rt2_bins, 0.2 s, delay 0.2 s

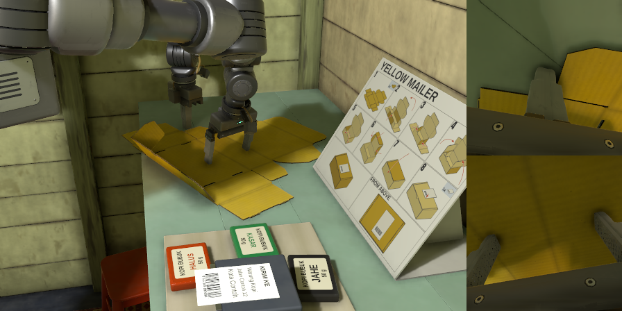R 585 2 17, 0 26 -97, -100 1 0, 110. L 612 230 12, 1 1 -100, -1 -100 -1, 0. Base. Camera -114 -911 571, 55 71 -44, 78 -62 -1

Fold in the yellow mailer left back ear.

0 128 128 128 128 128 128 1 128 127 132 128 128 128 255 128 128 128
